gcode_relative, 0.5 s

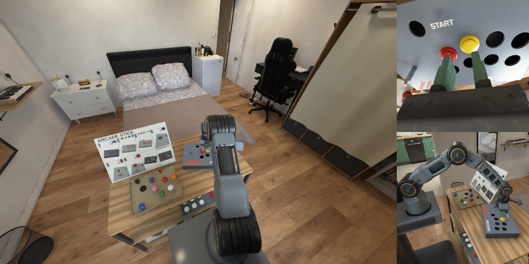R 564 -168 95, -1 0 -100, -38 -93 0, 30. Base. Camera 16 132 817, 68 -30 -67, -40 -92 0

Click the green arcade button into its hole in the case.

G91 G1 X-42.2 Y99.1 Z12.3
